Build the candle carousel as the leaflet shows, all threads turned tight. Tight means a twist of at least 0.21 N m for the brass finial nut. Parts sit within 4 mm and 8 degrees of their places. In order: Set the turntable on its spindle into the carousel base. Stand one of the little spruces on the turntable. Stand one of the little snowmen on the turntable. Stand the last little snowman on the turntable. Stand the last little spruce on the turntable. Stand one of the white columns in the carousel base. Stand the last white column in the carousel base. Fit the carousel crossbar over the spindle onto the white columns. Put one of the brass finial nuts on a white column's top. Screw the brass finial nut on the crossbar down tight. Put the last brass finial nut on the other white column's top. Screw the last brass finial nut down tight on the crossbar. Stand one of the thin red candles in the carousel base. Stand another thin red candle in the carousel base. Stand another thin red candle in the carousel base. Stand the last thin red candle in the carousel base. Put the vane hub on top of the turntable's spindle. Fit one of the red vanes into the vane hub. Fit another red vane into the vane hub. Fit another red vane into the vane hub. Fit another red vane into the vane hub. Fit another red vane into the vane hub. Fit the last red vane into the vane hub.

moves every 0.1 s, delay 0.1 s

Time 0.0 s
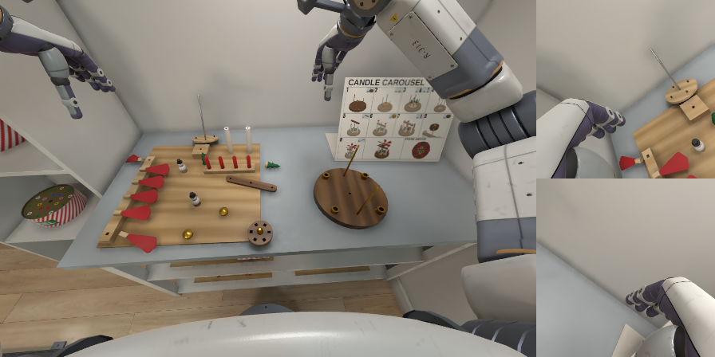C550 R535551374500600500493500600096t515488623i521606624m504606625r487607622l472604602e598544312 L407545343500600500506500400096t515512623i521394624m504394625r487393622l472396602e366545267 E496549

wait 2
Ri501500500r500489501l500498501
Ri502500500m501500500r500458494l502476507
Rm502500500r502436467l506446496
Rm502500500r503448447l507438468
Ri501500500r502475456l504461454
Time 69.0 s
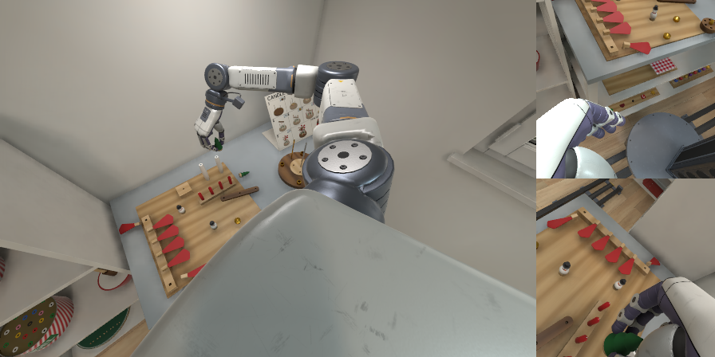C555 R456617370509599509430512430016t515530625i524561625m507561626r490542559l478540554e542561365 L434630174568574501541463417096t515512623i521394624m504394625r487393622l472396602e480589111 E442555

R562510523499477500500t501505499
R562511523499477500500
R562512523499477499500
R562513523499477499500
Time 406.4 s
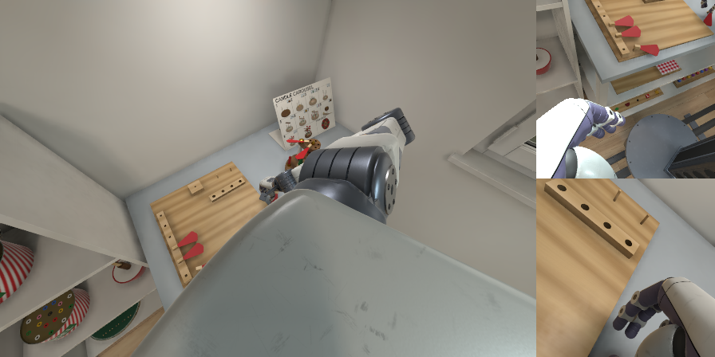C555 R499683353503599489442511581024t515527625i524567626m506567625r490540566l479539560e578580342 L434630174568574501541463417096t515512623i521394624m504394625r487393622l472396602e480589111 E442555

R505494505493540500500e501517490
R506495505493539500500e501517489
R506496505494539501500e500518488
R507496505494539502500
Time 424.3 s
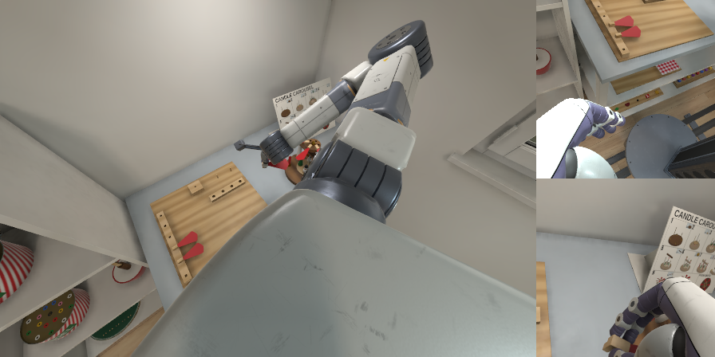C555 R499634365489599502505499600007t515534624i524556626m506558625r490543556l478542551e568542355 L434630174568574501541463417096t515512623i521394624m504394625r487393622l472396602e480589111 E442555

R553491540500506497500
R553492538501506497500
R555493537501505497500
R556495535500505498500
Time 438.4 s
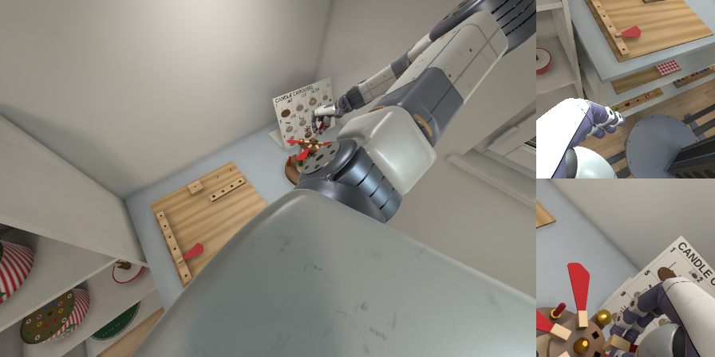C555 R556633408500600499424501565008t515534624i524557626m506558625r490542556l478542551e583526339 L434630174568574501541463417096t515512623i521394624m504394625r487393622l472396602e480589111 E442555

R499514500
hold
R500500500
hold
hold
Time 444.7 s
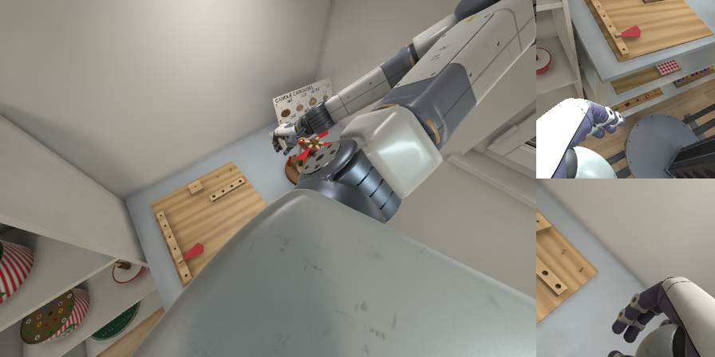C555 R512627371498600502424497565015t515531624i523562626m506561625r490540566l478540559e584518334 L434630174568574501541463417096t515512623i521394624m504394625r487393622l472396602e480589111 E442555

R485513500500498500500
R481516499501497500500
R477519497501497500500
R473522495501497500500
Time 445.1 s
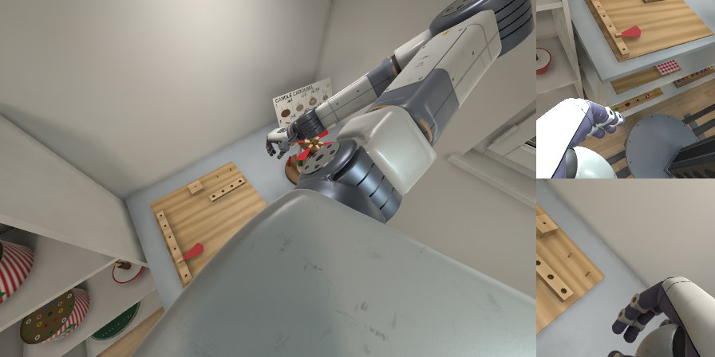C555 R506632371498600502422497562015t515531624i523562626m506561625r490540566l478540559e582524340 L434629174568574501541463417096t515512623i521394624m504394625r487393622l472396602e480589111 E442555

R470524493501497500500e484530524
R466525491501496501500
R464526488500497501500
R460527485500497502500
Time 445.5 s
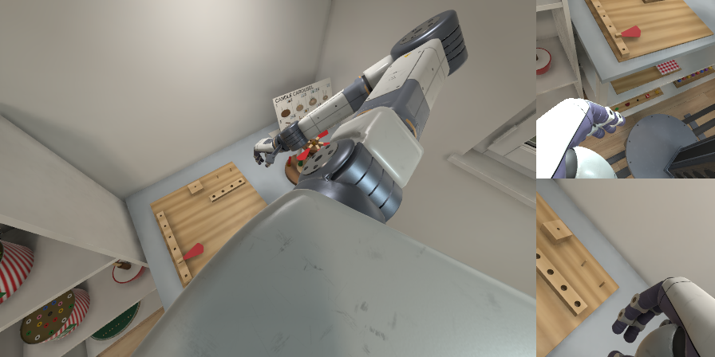C555 R493643367497600503419496558015t515531624i523562626m506561625r490540566l478540559e576537349 L434630174568574501541463417096t515512623i521394624m504394625r487393622l472396602e480589111 E442555

R458527482501498503500
R456526478501498503500
R455525474500499503500
R453524470499499504500e470553507
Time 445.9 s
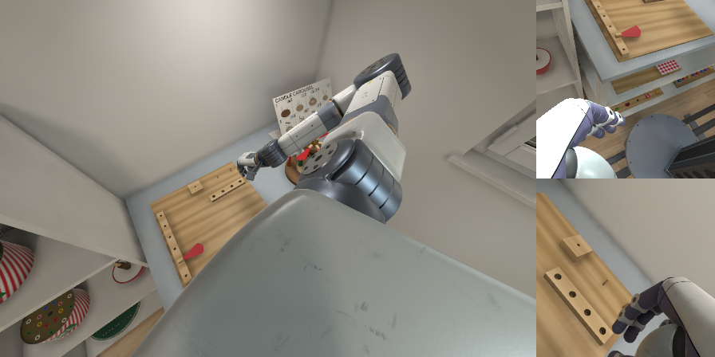C555 R475654359493600503417493556015t515531624i523562626m506561625r490540566l478540559e566556356 L434630174568574501541463417096t515512623i521394624m504394625r487393622l472396602e480589111 E442555

R453522467499500505500e471556501
R454521463499502505500e470557496
R454517461499503505500e468556491
R455515458498503504500e467555486
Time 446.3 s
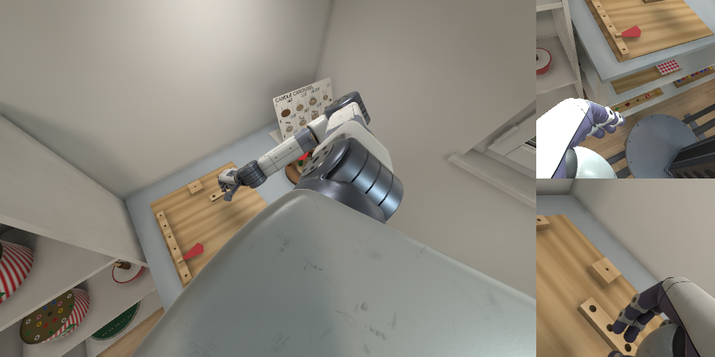C555 R453663343486599501419488558015t515531624i523562626m506561625r490540566l478540559e550583356 L434629174568574501541463417096t515512623i521394624m504394625r487393622l472396602e480589111 E442555

R457512456497504504500
R460509456496505504500
R463505455496505504500e469545474
R467503456496506503500e471542470
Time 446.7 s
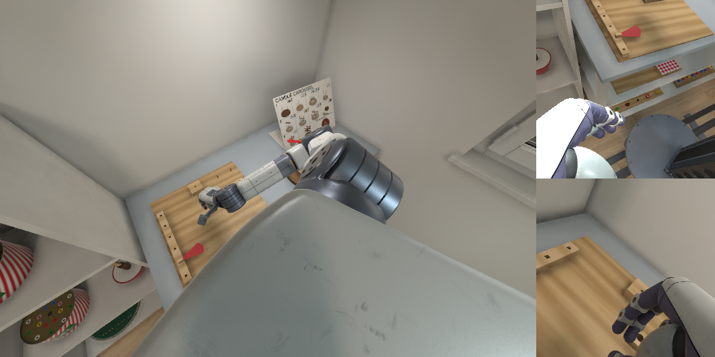C555 R438667327481598498423487563015t515531624i523562626m506561625r490540566l478540559e540599351 L434629174568574501541463417096t515512623i521394624m504394625r487393622l472396602e480589111 E442555

R470501456495506502500e472539468
R472499458495506502500e473534467
R475497460495506502500e475530467
R478495463495507501500e477525467
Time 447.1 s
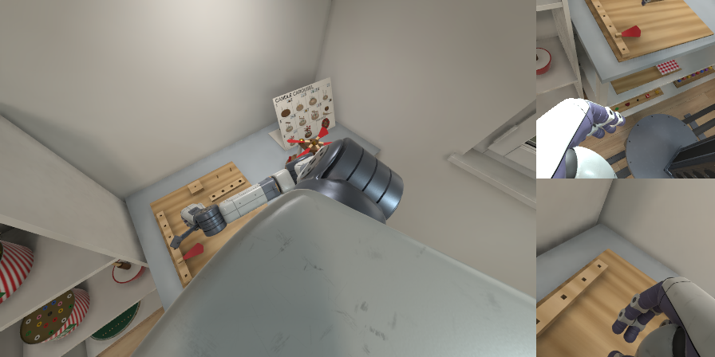C555 R425667309478597493429489570015t515531624i523562626m506561625r490540566l478540559e528615338 L434629174568574501541463417096t515512623i521394624m504394625r487393622l472396602e480589111 E442555

R482495465495506500500e479522467
R485494468495505500500e482518470
R487495472496505500500e484515472
R489494476496505500500e486512475
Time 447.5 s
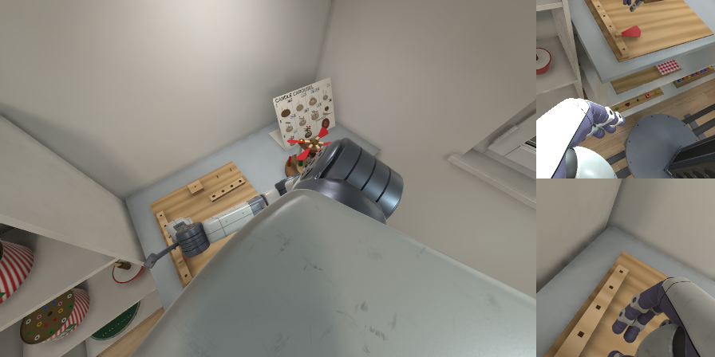C555 R418665295477596487435494576015t515531624i523562626m506561625r490540566l478540559e519625324 L434629174568574501541463417096t515512623i521394624m504394625r487393622l472396602e480588111 E442555

R491495479496504500500e489509479
R494496483497503500500e491507483
R496497488e493504487
R497498492499501500500e496503491
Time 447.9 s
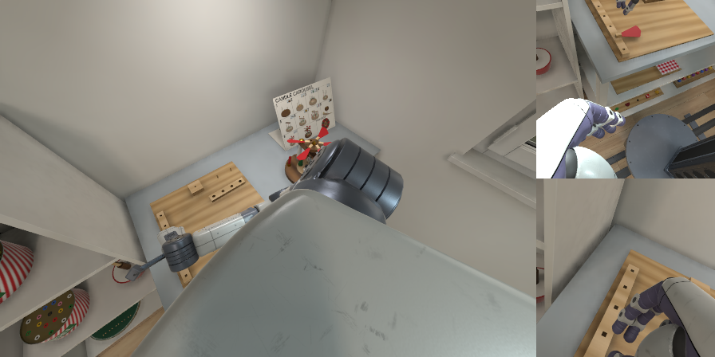C555 R415663287476596484439498580015t515531624i523562626m506561625r490540566l478540559e514629315 L434629174568574501541463417096t515512623i521394624m504394625r487393622l472396602e480588111 E442555

R498499496
hold
hold
R500512500t500496500i500504500m500505501
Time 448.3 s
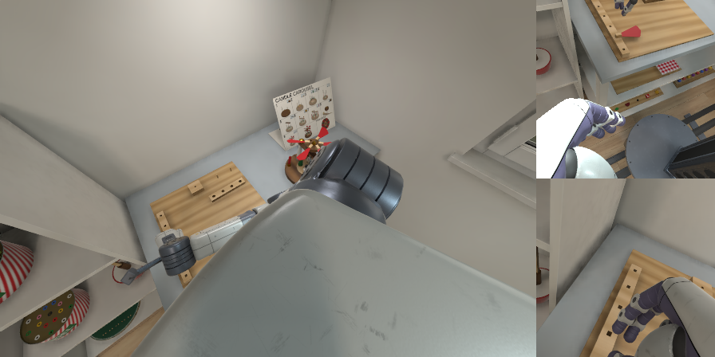C555 R414663285476596484440499580015t515531624i523562626m506561625r490540566l478540559e513629313 L434629174568574501541463417096t515512623i521394624m504394625r487393622l472396602e480589111 E442555

R500525500500500499500
R501531500m500504500
R500527500
R500517500
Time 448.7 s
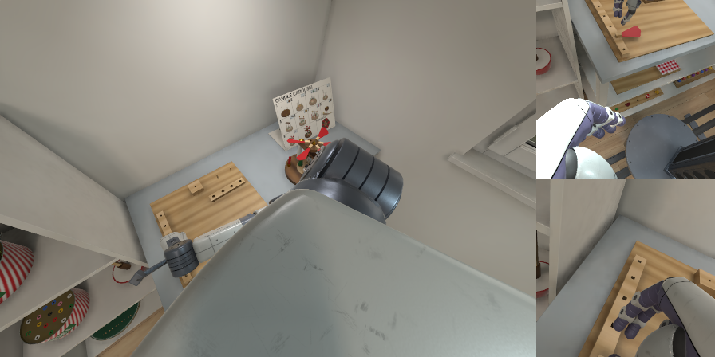C555 R414672285477596484440499580023t515528624i523566626m506566625r490540566l478540559e515630312 L434629174568574501541463417096t515512623i521394624m504394625r487393622l472396602e480589111 E442555

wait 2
R501500500
hold
R500505500500500501500
R500513499e502500500
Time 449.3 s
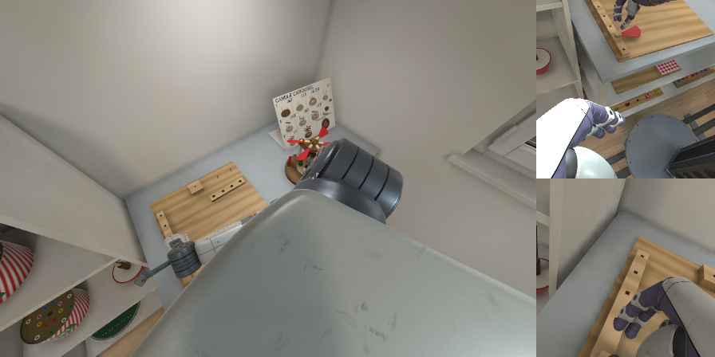C555 R414675285477596484440499580023t515527624i523566626m506566625r490540566l478540559e515631311 L434629174568574501541463417096t515512623i521394624m504394625r487393622l472396602e480589111 E442555

R501520499500500501500e502500499
R501523500e502501498
R500522500500500501500
R500517500
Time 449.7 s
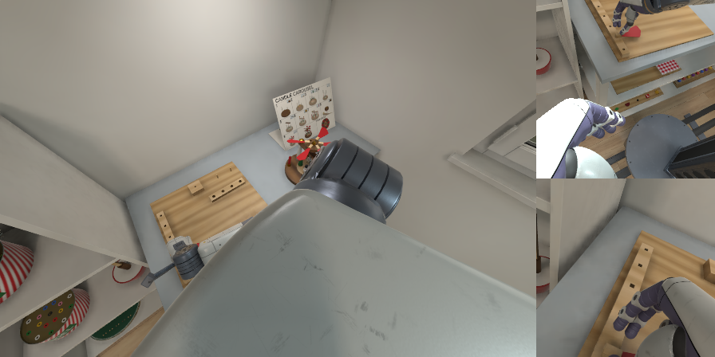C555 R415682285476596484440498580023t515527624i523566626m506566625r490540566l478540559e516631310 L434629174568574501541463417096t515512623i521394624m504394625r487393622l472396602e480589111 E442555

R500511499
R500505500
hold
hold
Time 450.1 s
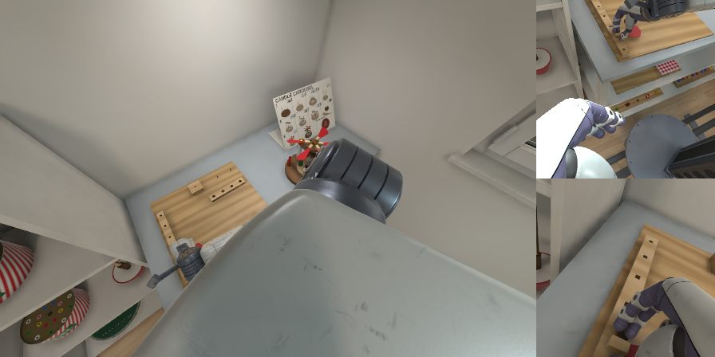C555 R414687285475596484440498580023t515527624i523566626m506566625r490540566l478540559e516631309 L434629174568574501541463417096t515512623i521394624m504394625r487393622l472396602e480589111 E442555

Rt500506500i500494500m500495500
hold
Rt500506500i500494500
Rt500505500i500493500m500495500
Rt500504500i500494500m500495500
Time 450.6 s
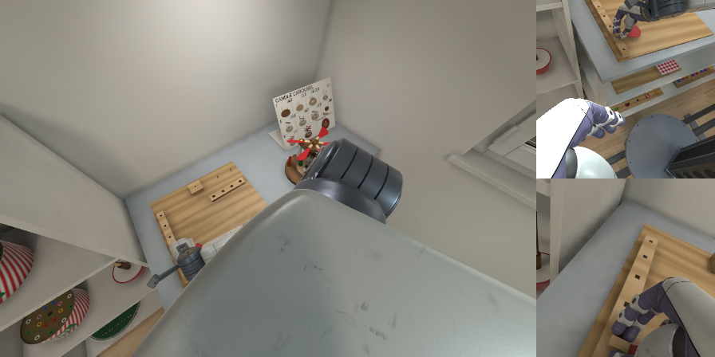C555 R414687285475596484440498580013t515533624i523561626m506561625r490540566l478540559e516631309 L434629174568574501541463417096t515512623i521394624m504394625r487393622l472396602e480589111 E442555

Rt500501500m500495500
Rt500503499m500499500
Rt501508498i499495498m500499499r500500499
Rt501513496i499494497m500497498r500500497l501500497
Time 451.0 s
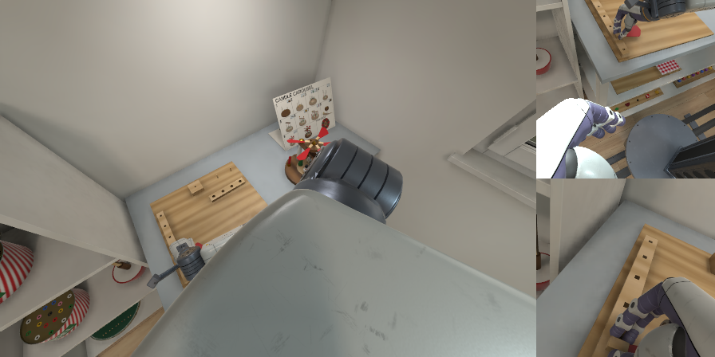C555 R414687285475596484440498580009t515533625i524557626m506558626r490540566l478540559e516631309 L434629174568574501541463417096t515512623i521394624m504394625r487393622l472396602e480589111 E442555

hold
Rt501513496i499493498m500496498r500500497
Rt501512496r500500497l500500498
Rl500500498
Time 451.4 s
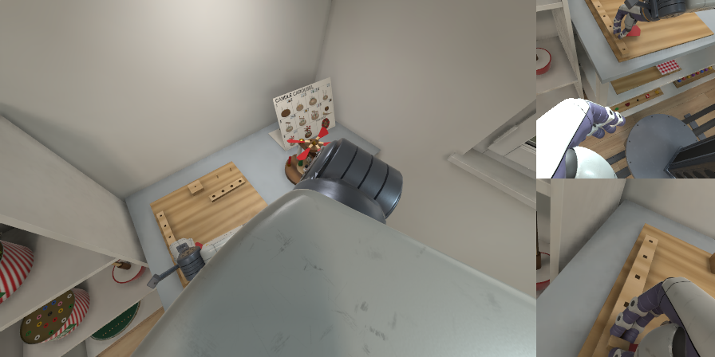C555 R414687285475596484440498580008t515535625i524557626m507558625r490540563l479540557e516631309 L434629174568574501541463417096t515512623i521394624m504394625r487393622l472396602e480589111 E442555

Rm499495498r500500497l500500498
Rr500500497l501501498
R500498500
R500488500r500501498l500501498
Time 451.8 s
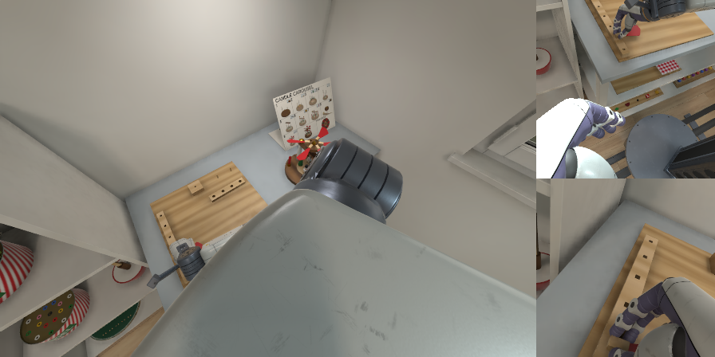C555 R414687285475596484440498580007t515535624i524557626m506558625r490540559l479540553e516631309 L434629174568574501541463417096t515512623i521394624m504394625r487393622l472396602e480589111 E442555

R501478501
R504473509500499500500
R508473518500498500500r499501499l500501498e509492523
R516473533500496500500e518486536
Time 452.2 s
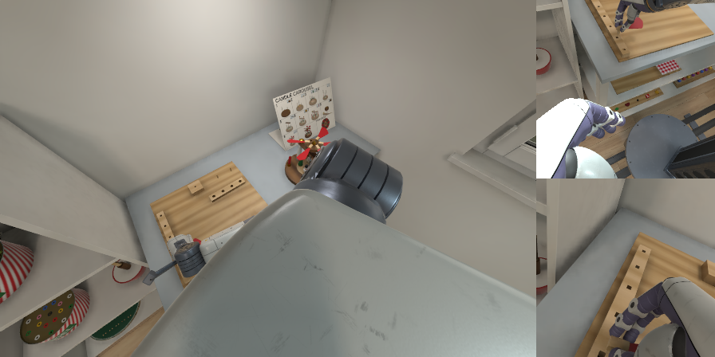C555 R416678287475595484439498579007t515535624i524557626m506558625r490541557l479541552e518631311 L434629174568574501541463417096t515512623i521394624m504394625r487393622l472396602e480589112 E442555

R523474546500494499500e528479545
R529475554500491499500t502511497r500501499e536470551
R533475555500490499500e540462553
R535475555500489499500e542454551
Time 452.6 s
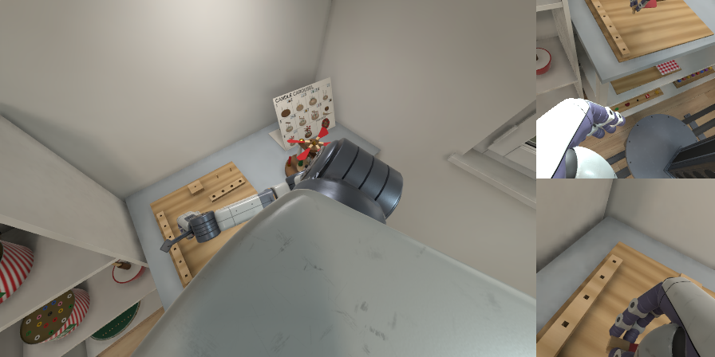C555 R426668306478596482432498573007t515535624i524557626m506558625r490542556l478542551e528623328 L434629174568573501541463417096t515512623i521394624m504394625r487393622l472396602e480589111 E442555

R536476554500488499500e543445548
R538477553500486499500
R540477553500485499500
R542478552500485499500
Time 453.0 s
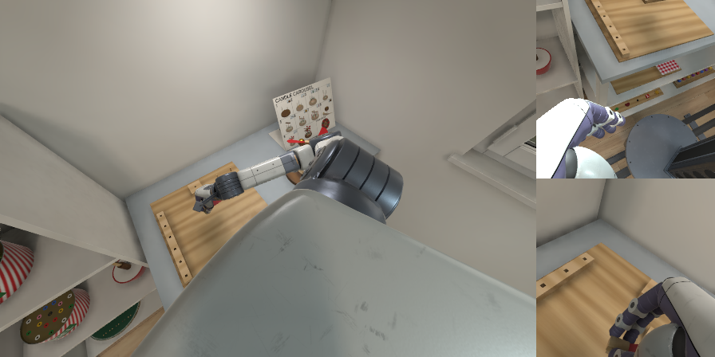C555 R441658328483596478419499559007t515534625i524556626m506558625r490542556l478542551e545601348 L434630174568573501541463417096t515512623i521394624m504394625r487393622l472396602e480589111 E442555

R542479550500485499500
R539482543500486499500
R535483538500488499500
R532486534500489499500
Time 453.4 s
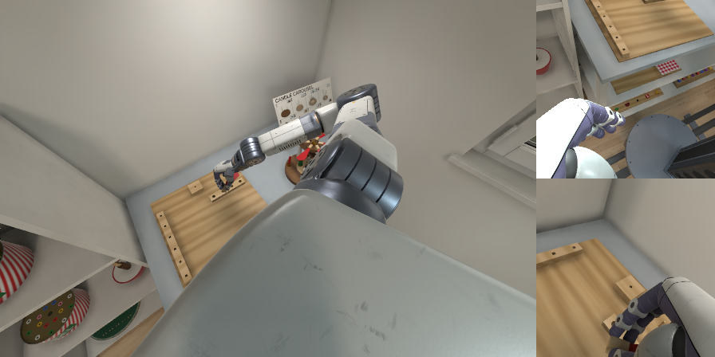C555 R459649349489596476408500540007t515534625i524556626m506558625r490542556l478542551e561566357 L434630174568574501541463417096t515512623i521394624m504394625r487393622l472396602e480589111 E442555

R530487531500489499500
R529488528500490499500
R528489526500490499500
R530489527500490500500
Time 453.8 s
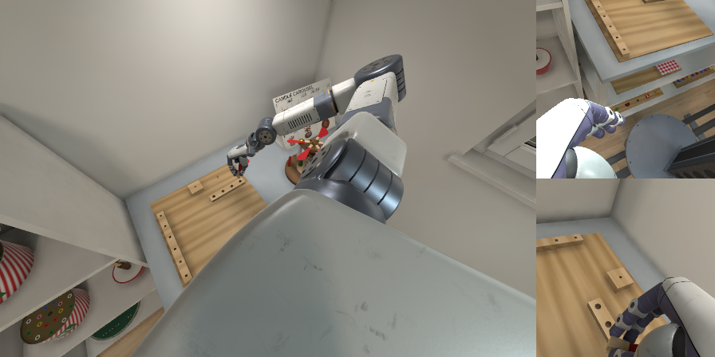C555 R470644360493597475404501528007t515534625i524556626m506558625r490542556l478542551e565556357 L434630174568574501541463417096t515512623i521394624m504394625r487393622l472396602e480589111 E442555

R532488528500489500500
R534487529500488499500
R540485532500486500500
R547484537501485500500
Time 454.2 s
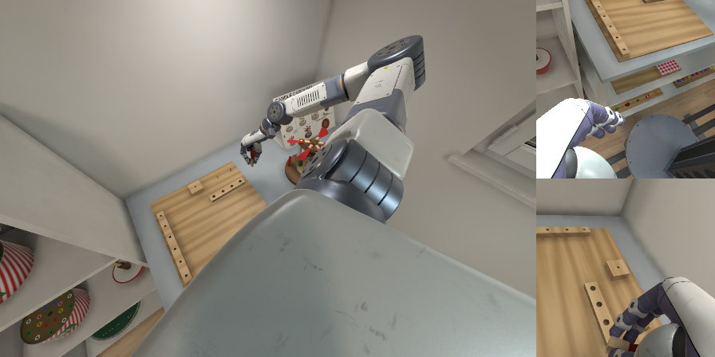C555 R487638374499597475401501510007t515534625i524556626m506558625r490542556l478542551e570545354 L434630174568574501541463417096t515512623i521394624m504394625r487393622l472396602e480589111 E442555

R552483539501485500500
R555484538501485499500i498492497m500496498
R557485537501485499500
R557487535500486499500
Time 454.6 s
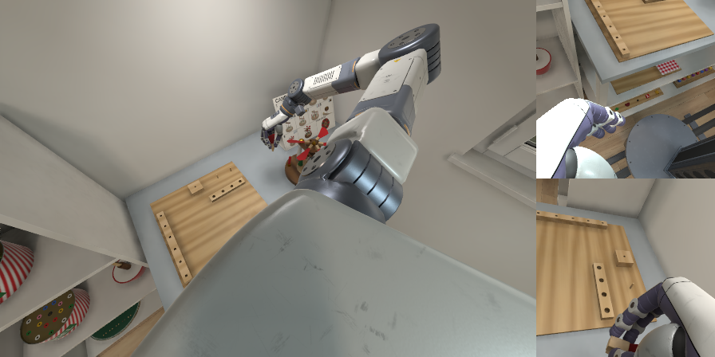C555 R506632388503597477400502492007t515534625i524556626m506558625r490542556l478542551e572542352 L434630174568574501541463417096t515512623i521394624m504394625r487393622l472396602e480589111 E442555

R559488534500488500500
R559491532500489499500
R559495529501490499500
R557499526501492499500
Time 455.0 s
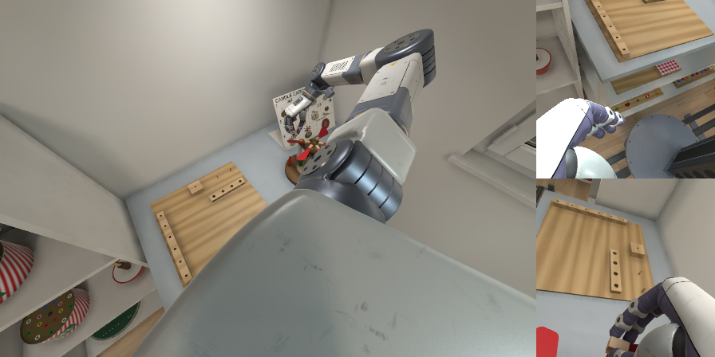C555 R530628402507597478403502475007t515534625i524556626m506558625r490542556l478542551e571544353 L434630174568574501541463417096t515512623i521394624m504394625r487393622l472396602e480589111 E442555

R546507519500494499500
R531515512500496499500t503512497
R516521505500497499500
R506523502
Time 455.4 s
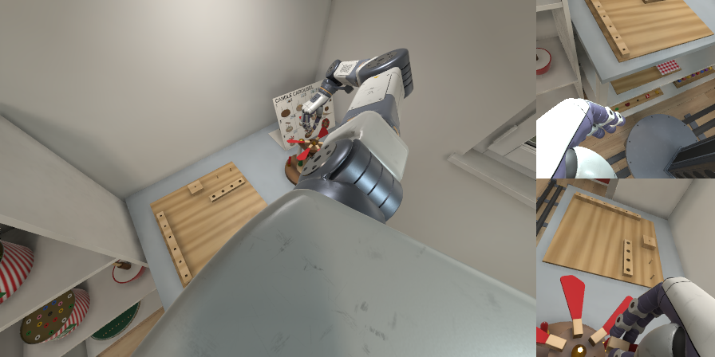C555 R547631409509598480405502468007t515534625i524556626m506558625r490542556l478542551e567553356 L434630174568574501541463417096t515512623i521394624m504394625r487393622l472396602e480589111 E442555

R501517500
hold
hold
hold
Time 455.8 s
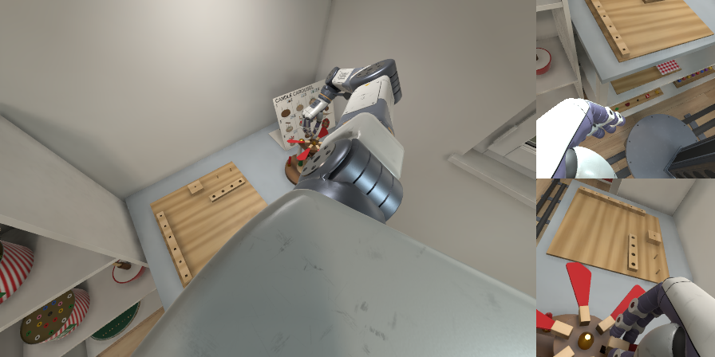C555 R548636409509597480406502467007t515534625i524556626m506558625r490542556l478542551e564558357 L434630174568574501541463417096t515512623i521394624m504394625r487393622l472396602e480589111 E442555

R498503498499500499500
R498505497
R498506498
R500505499
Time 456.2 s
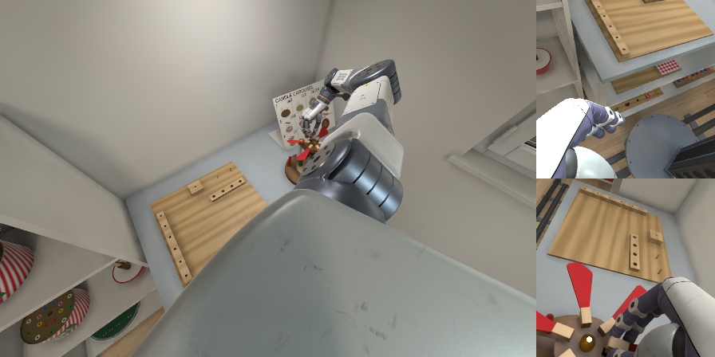C555 R548638408510597479406503467007t515534625i524556626m506558625r490542556l478542551e564559357 L434630174568574501541463417096t515512623i521394624m504394625r487393622l472396602e480589111 E442555

R500506500
R500506500
R499506500
R500505500
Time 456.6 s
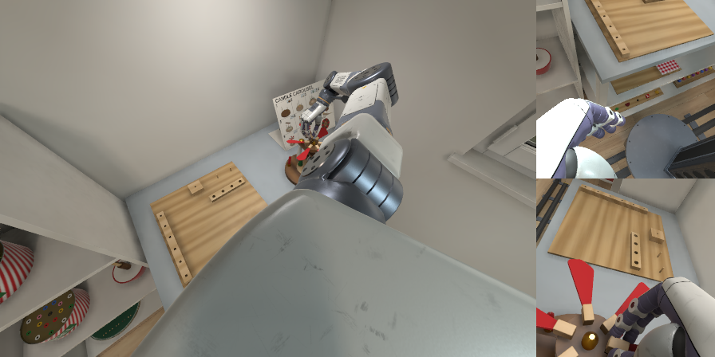C555 R548640408510597479406503467007t515534625i524556626m506558625r490542556l478542551e563561358 L434630174568574501541463417096t515512623i521394624m504394625r487393622l472396602e480589111 E442555

hold
R500501500
hold
hold
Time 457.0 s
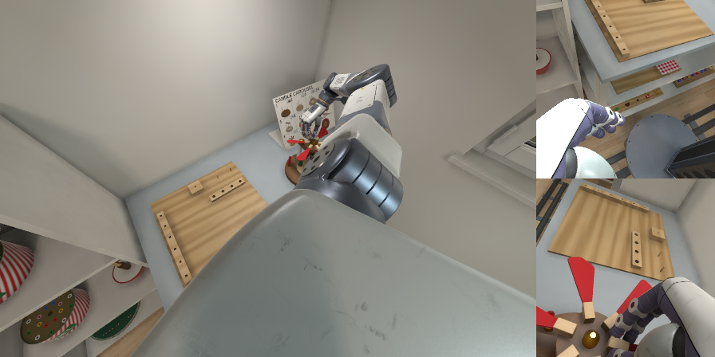C555 R548641408510597479406503467007t515534625i524556626m506558625r490542556l478542551e563561358 L434630174568574501541463417096t515512623i521394624m504394625r487393622l472396602e480589111 E442555

R499503500500500499500
R499506500
R499505500500499499500
Rt503513496i499493498m500497499
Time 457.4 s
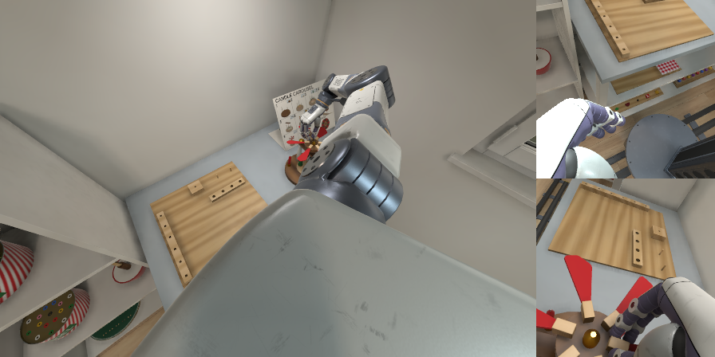C555 R547643408511597479406504467007t515534625i524556626m506558625r490542556l478542551e562562358 L434630174568574501541463417096t515512623i521394624m504394625r487393622l472396602e480589111 E442555

hold
R500500500
hold
hold
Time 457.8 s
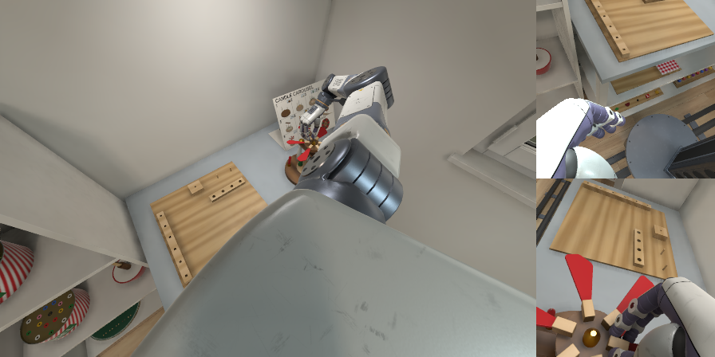C555 R547643408512597479406504466007t515535625i525556626m506558625r490542556l478542551e562562358 L434630174568574501541463417096t515512623i521394624m504394625r487393622l472396602e480589111 E442555

R499499500500498500500
R498499499500495500500
R497499498500493500500
R497499498500491500500
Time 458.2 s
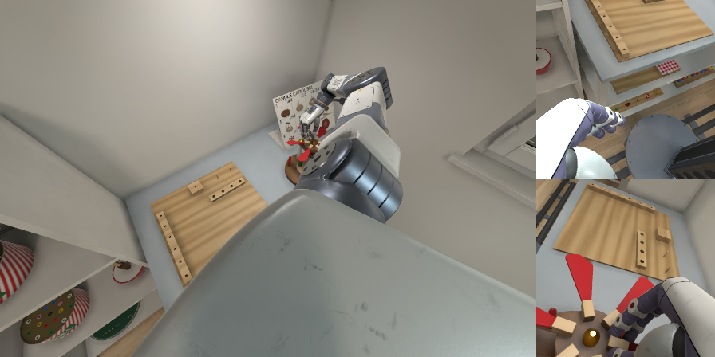C555 R547643408513597480408504462007t515535625i525556626m506558625r490542556l478542551e562563358 L434630174568574501541463417096t515512623i521394624m504394625r487393622l472396602e480589111 E442555

R497500499500490500500
R498500499500491500500
R498500499500494500500
R500500499500496499500
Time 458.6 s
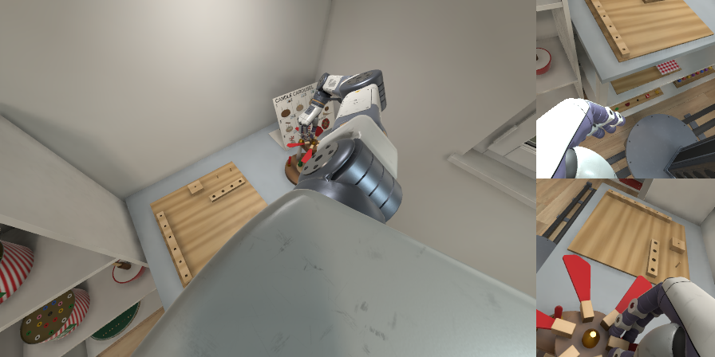C555 R546642408515597482413504451007t515535625i525556626m506558625r490542556l478542551e560564359 L434630174568574501541463417096t515512623i521394624m504394625r487393622l472396602e480589111 E442555

hold
Rt501507498i499496498m500498499
Rt500501500i500499500m500499500
Rt500498500i500502500m500502500
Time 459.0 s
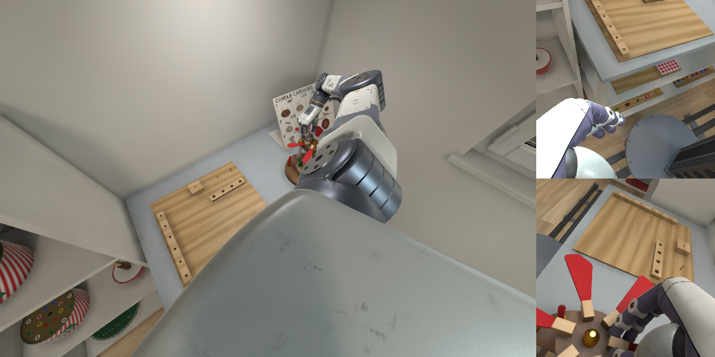C555 R546642408516597482414505449008t515534625i525557626m507559625r490542556l478542551e559564359 L434630174568574501541463417096t515512623i521394624m504394625r487393622l472396602e480589111 E442555

Rt500496500i500504500m500504500
Rt500496500i500504500m500505500
Rm500503500
Rt500499500i500504500m499500500r500499502l500499501
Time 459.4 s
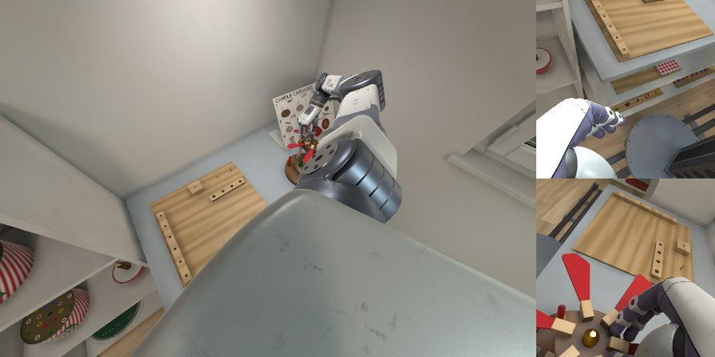C555 R546642408516597482414505449016t515530625i525560626m507563625r490542556l478542551e559564359 L434630174568574501541463417096t515512623i521394624m504394625r487393622l472396602e480589111 E442555

Rt500501500m500499500r500497503l501497503
R500495500t500502499i499501499r500498506l501498505
R500486500l500500504
R500478500l500500503
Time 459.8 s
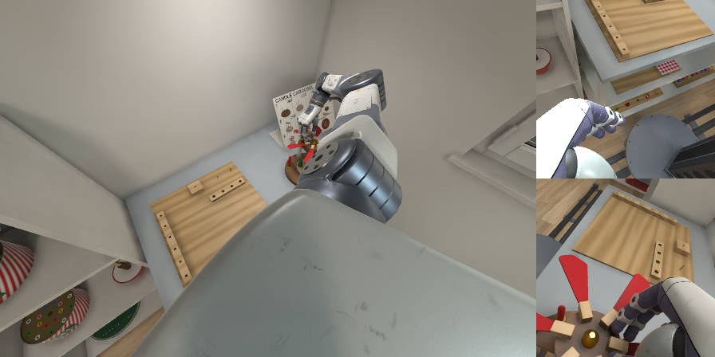C555 R546641407516597482414505449016t515531625i524563626m507562626r490540561l479539554e560564359 L434630174568574501541463417096t515512623i521394624m504394625r487393622l472396602e480589111 E442555

R500476499r500501503
R500480499r500500502l500500502
Rr500500502l500500502
Rr500500502
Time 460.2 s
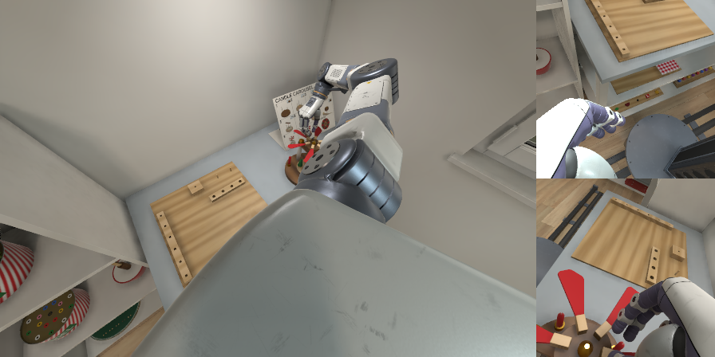C555 R546632408516597482414505449015t515532624i524562625m507562626r490540564l478540557e564557358 L434630174568574501541463417096t515512623i521394624m504394625r487393622l472396602e480589112 E442555

R500500501r500500502l500500502
Ri500499500
R499500501500500501500t500495500i500505500m500505500l501500501
R495502508503498504500t500483500i500517500m500517500
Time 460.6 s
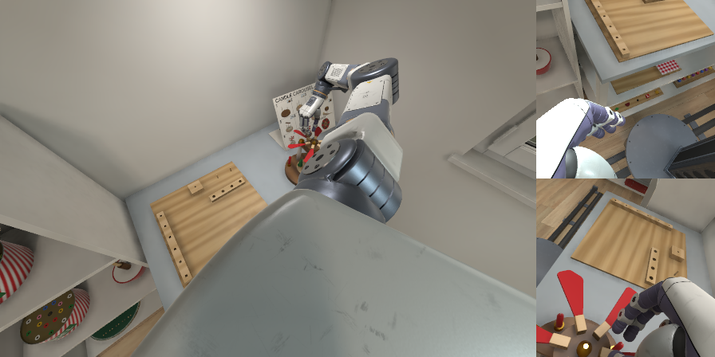C555 R546632408516597482414505449015t515532624i524562625m507562626r490540566l478540559e564557358 L434630174568574501541463417096t515512623i521394624m504394625r487393622l472396602e480589111 E442555

R489503517507496507500t500478500i500522500m500521500
R484505527511495510500
R482507531513494513500
R487513522509495510500
